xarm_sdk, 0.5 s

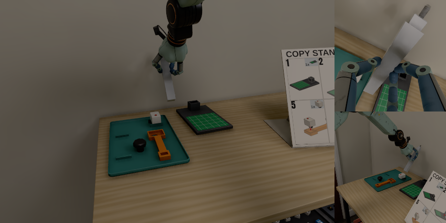R 737 23 198, 68 1 -73, -2 -100 -3, 22, tips 0 -28 147, 8 12 141, -7 12 141. Base. Camera -3 222 355, 89 -23 -39, -26 -96 -4
arm.set_servo_cartesian([736.7, 23.1, 198.5, -177.3, -42.9, -3.2])
arm.set_gripper_position(130)
arm.move_thumb(0.0, -27.7, 146.7)
arm.move_index(7.5, 12.4, 141.2)
arm.move_middle(-7.3, 12.4, 141.4)
base.move(0.0, 0.0, 0.0)

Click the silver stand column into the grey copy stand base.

arm.set_servo_cartesian([760.2, -64.3, 198.0, -177.3, -70.9, 1.1])
arm.set_gripper_position(41)
arm.move_thumb(0.0, -1.8, 134.8)
arm.move_index(-3.1, -2.6, 131.3)
arm.move_middle(4.4, -2.7, 131.0)
